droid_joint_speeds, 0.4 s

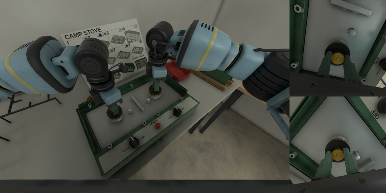R joints 116 15 -85 80 -91 96 149, 549 -49 975, 1 -1 -100, -100 -9 -1, 26. L joints 112 35 -80 116 91 -98 -150, 426 120 974, -1 -1 -100, -78 -63 1, 26. Torso joints 417. Base. Head 0 49. Camera 186 0 1320, 66 0 -76, 0 -100 0

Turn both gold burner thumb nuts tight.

[0.00, 0.01, 0.00, 0.01, 0.00, 0.00, 0.01, 0.65, 0.00, 0.00, 0.00, 0.01, 0.00, 0.00, 0.00, 0.65, 0.000, 0.000, 0.000, 0.000, 0.00, 0.00]
